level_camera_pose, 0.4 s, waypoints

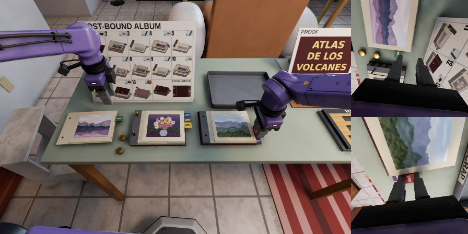R 299 520 325, 11 99 0, 0 0 100, 23. L -236 443 419, 0 100 0, -1 0 100, 33. Base. Head 4 53. Camera 545, 0 80 60, 100 0 0
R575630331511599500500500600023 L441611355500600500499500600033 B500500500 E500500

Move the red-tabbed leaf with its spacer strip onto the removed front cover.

R575630331511599500500500600035
